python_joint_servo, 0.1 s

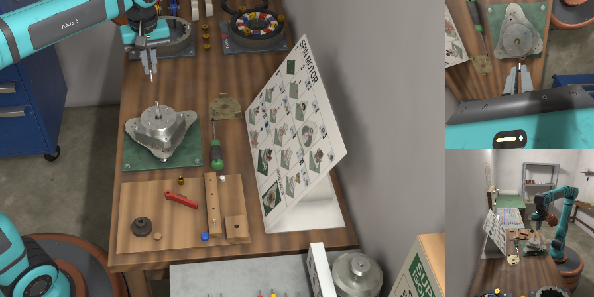R joints -19 -10 103 -1 87 -60, 524 153 1026, 0 -1 -100, -98 19 0, 8. Camera 233 -841 1801, 30 62 -73, 89 -46 -1
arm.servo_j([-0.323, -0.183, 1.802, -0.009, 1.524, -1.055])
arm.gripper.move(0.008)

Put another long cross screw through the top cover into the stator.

arm.servo_j([-0.369, -0.168, 1.883, 0.003, 1.423, -1.110])
arm.gripper.move(0.000)
